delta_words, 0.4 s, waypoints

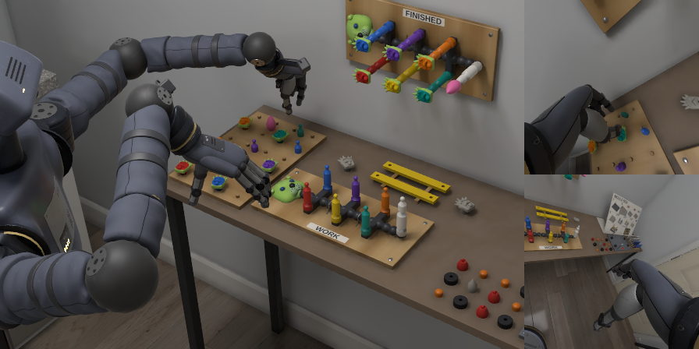R -117 881 1168, 0 100 0, 100 0 5, 96, tips 15 -12 123, 21 106 124, 4 106 125, -13 107 122, -28 104 102. L 2 1085 1784, 0 100 -1, -54 -1 -84, 16, tips 15 -25 124, 15 -69 125, 6 -43 74, -10 -40 66, -21 -39 59. Base. Camera 1205, -4 58 81, 100 7 0

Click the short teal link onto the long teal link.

R right 0 L right 10 down 41 away 31 ccw 6 close 1t500501499i500500500m500500500r500500500l500500500 B500500500
